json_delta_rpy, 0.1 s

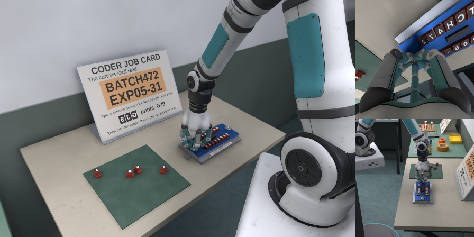R 388 -238 44, 0 0 -100, -93 38 0, 13, tips 0 -13 144, 14 -5 145, 9 11 145, -8 13 145, -15 -5 145. Camera 174 427 604, 33 -77 -55, -90 -43 6

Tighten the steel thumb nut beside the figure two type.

{"arm": {"position": {"x": 0.7, "y": 0.5, "z": 1.9}, "grip": 0.00, "thumb": {"thumb_x": 0.0, "thumb_y": -15.1, "thumb_z": 7.0}, "index": {"index_x": 18.0, "index_y": -6.0, "index_z": 12.0}, "middle": {"middle_x": 11.9, "middle_y": 15.9, "middle_z": 12.0}, "ring": {"ring_x": -11.1, "ring_y": 13.9, "ring_z": 11.0}, "little": {"little_x": -18.0, "little_y": -6.1, "little_z": 12.0}}}
